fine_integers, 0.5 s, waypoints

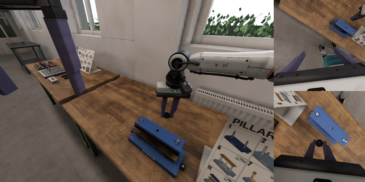R 492 -153 171, 0 0 -100, 11 99 0, 31. L 328 178 429, 0 0 -100, 0 -100 0, 128. Base. Camera 159 -2 528, 84 -2 -55, -2 -100 0
49186,-15254,17111,1729,31363,6,3111,32765,17793,42922,-31408,-4,-1,12800,0,0,0

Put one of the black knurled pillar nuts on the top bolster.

48289,-3924,19988,-5878,30859,33,94,32730,17893,42926,-31421,-6,-1,12800,-69,0,0
